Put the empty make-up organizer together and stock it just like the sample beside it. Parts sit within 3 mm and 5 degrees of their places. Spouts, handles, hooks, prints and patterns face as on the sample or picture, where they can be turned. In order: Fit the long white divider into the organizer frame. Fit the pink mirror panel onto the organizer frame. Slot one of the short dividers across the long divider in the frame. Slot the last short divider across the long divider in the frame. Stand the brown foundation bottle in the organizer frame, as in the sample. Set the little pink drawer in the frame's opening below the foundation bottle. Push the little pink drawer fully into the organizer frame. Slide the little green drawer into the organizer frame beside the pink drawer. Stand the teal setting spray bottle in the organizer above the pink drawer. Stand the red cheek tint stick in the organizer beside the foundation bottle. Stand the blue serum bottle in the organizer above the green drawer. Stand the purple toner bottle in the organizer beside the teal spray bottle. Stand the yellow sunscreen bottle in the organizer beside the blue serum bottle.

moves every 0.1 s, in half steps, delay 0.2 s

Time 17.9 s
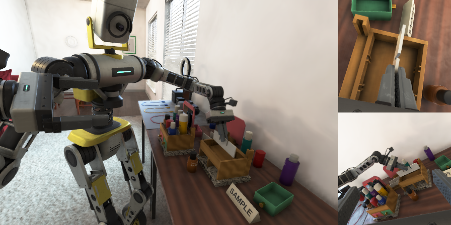C519 R467525333584510553545539420110e391576336 L564583402515582445403500474003e535542501

L500510500
L500510500
L500514500
L500512500
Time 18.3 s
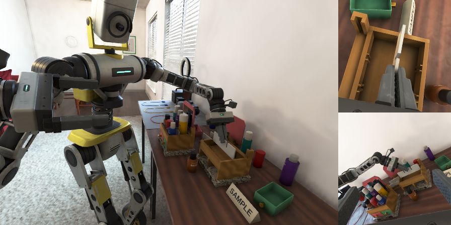C519 R467525333584510553545539420110e391576336 L564585402515582444403500475003e535542501

L500510500
L500510500
L500510500
L500510500
